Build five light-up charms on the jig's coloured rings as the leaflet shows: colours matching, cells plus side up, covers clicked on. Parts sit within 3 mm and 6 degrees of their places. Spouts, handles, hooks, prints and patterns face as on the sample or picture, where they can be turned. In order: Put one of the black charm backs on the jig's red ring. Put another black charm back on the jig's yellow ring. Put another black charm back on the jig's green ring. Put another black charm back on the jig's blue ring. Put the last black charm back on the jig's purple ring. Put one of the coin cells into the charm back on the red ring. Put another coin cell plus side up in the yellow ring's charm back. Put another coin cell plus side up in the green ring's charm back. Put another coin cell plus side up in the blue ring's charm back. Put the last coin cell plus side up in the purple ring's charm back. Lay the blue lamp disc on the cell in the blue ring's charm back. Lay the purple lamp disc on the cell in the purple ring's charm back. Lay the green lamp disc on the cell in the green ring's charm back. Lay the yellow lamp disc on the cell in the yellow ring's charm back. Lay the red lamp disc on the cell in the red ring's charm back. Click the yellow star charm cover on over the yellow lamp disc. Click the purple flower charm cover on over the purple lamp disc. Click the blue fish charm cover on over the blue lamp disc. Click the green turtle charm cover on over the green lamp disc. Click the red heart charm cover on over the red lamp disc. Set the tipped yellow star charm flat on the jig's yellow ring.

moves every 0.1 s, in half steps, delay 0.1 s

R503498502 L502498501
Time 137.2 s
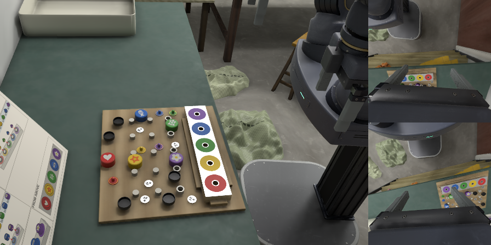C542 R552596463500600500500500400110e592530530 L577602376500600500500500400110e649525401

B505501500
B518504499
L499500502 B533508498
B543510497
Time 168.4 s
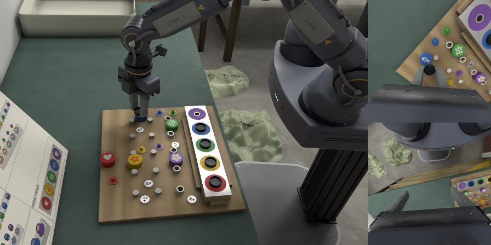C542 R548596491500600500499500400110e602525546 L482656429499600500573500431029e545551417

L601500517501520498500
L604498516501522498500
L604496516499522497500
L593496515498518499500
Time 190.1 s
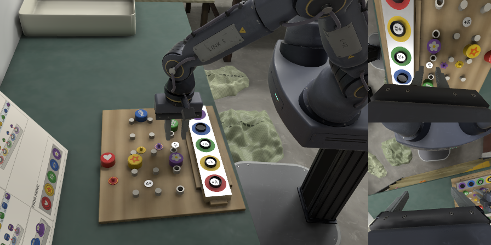C542 R548596491500600500499500400110e602525546 L505661409500600500401500485030e556547387

L502518501500500500487
L502504501
hold
hold
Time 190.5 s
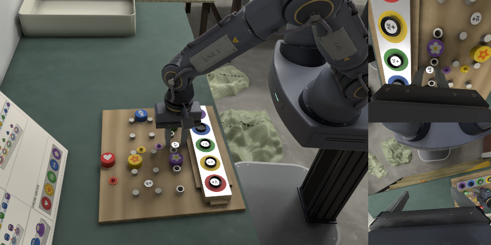C542 R548596491500600500499500400110e602525546 L505667409500600500401500485030e553550387

hold
hold
L503496499
L503482499
L503464502500498500500
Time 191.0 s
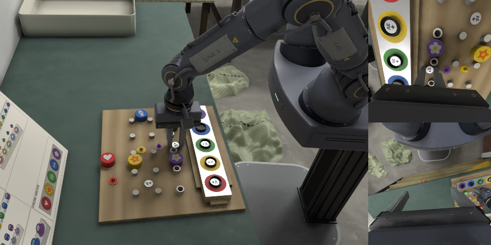C542 R548596491500600500499500400110e602525546 L505666409500600500401500485020e553550387

L509458508500482500500
L520462514499462502500
L530478520500442500500
L536490526500426500500
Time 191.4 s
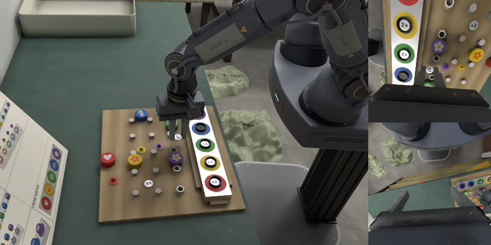C542 R548596491500600500499500400110e602525546 L507659410500600500404500471020e558545388

L539494528500418500500
L541492529500416500500
L542494527500416500500
L539494528500420500500
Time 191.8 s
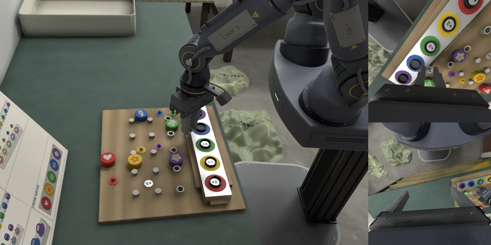C542 R548596491500600500499500400110e602525546 L515658415500600500435500424020e561539395

L533496524500432500500
L525500517500448500500
L516506509500470500500
L507510504
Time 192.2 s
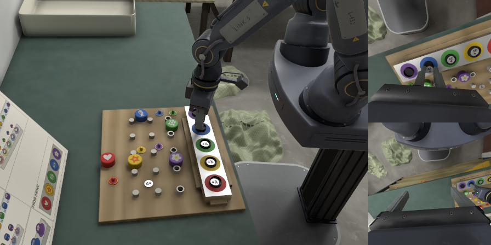C542 R548596491500600500499500400110e602525546 L521657420500600500479500402020e564535401

L503508499
hold
hold
L502500501
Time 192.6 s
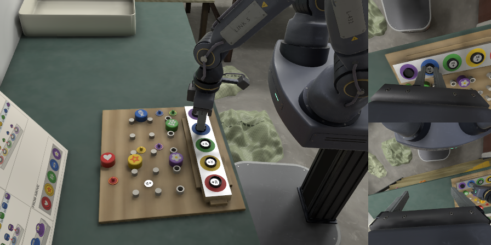C542 R548596491500600500499500400110e602525546 L522659420500600500483500401020e563536402

L502500501500500500507
hold
hold
hold
L502494501
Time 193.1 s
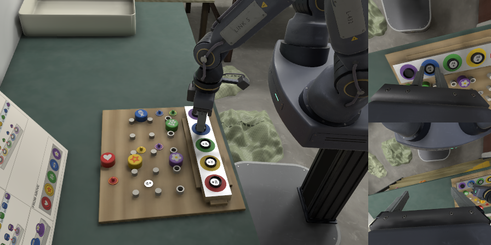C542 R548596491500600500499500400110e602525546 L522659420500600500483500401027e563536402

L502478501
L499464497502502501500
L489474480500512500503
L475492460500524500500
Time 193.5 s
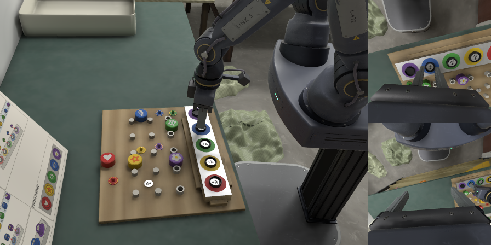C542 R548596491500600500499500400110e602525546 L522655420500600500483500401027e566534401

L458506441500538500500
L447508425500548500500
L443510416500552500500
L443510416500552500500
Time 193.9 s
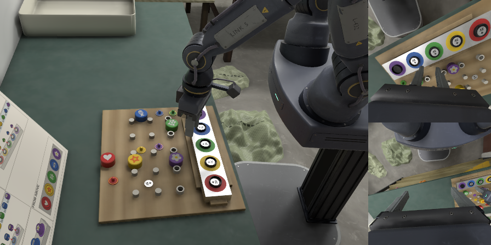C542 R548596491500600500499500400110e602525546 L514655409500600500458500409030e564538394

L443510418499552502500
L443508418499552502500
L442508417499554502500
L444508421500552500500
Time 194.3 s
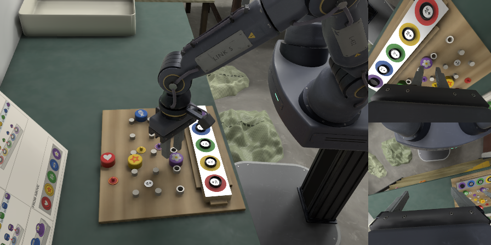C542 R548596491500600500499500400110e602525546 L501657391500600500428500431030e559546384

L454508432500544500500
L466506450499532502500
L483502474499518502500
hold
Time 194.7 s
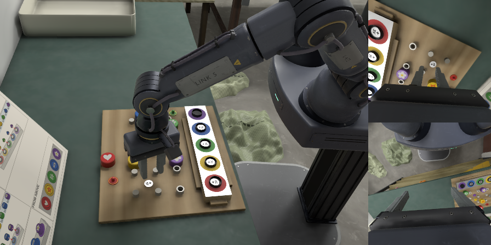C542 R548596490500600500499500400110e602525546 L491659376501600500410501457030e555555377

L502498501
hold
L502502501
L501522503
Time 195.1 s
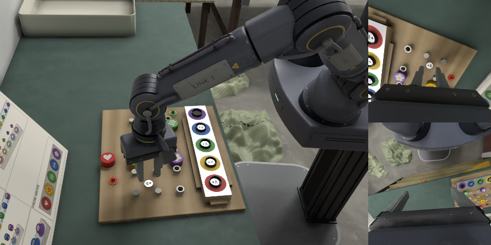C542 R548596491500600500499500400110e602525546 L490659375500600500409500460030e555556377

L501542503
L502536501
L502518501500500500487
L502504501
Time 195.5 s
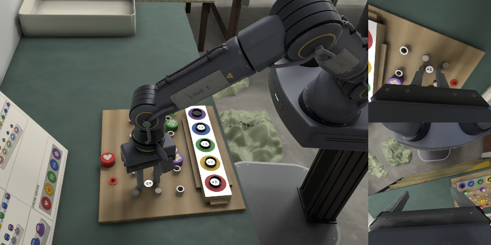C542 R548596490500600500499500400110e602525546 L490666375500600500409500459030e552559376

hold
hold
hold
hold
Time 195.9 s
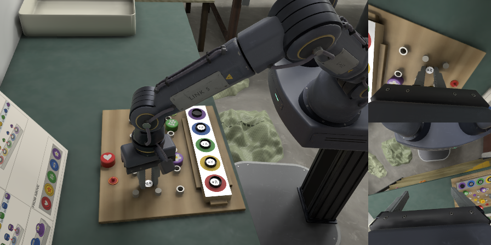C542 R548596490500600500499500400110e602525546 L490667375500600500409500460020e552560376

L501494503
L501480503
L502464504499498502500
L508458514499482502500
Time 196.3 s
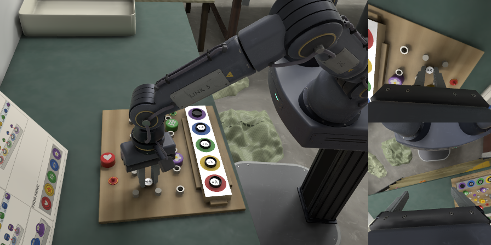C542 R548596490500600500499500400110e602525546 L490664376500600500409500459020e552559376

L514464527500464500500
L522478541500446500500
L528490551501430498500
L530496557500424500500
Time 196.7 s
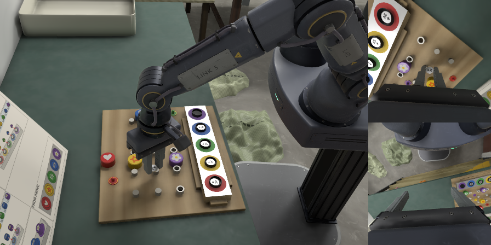C542 R548596490500600500499500400110e602525546 L493658382500600500425500434020e555552380

L530498557500422500500
L530498557500422500500
L530500557500420500500
L530498557500420500500
